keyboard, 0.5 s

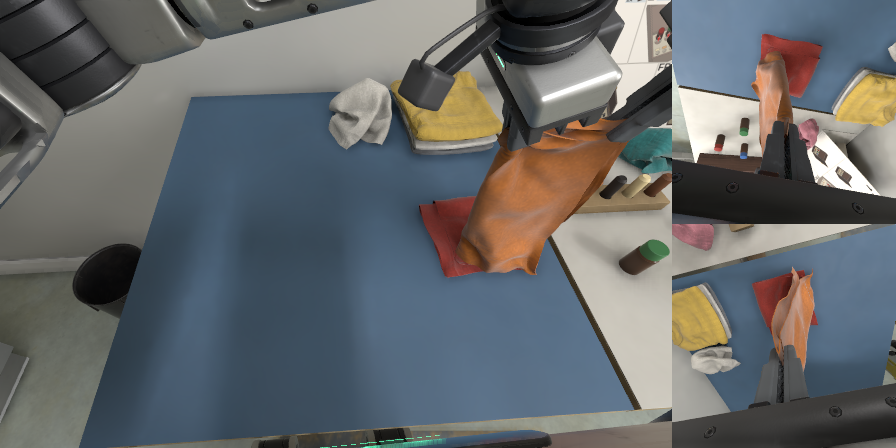R 282 209 265, -16 96 21, 7 22 -97, 3. L 177 211 257, 35 91 23, -17 -18 97, 3. Base. Head -5 55. Camera 545, 0 82 57, 100 0 0

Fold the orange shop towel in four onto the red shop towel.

R> a3 f34 w38 x1 L> a3 f35 w37 i2 e3
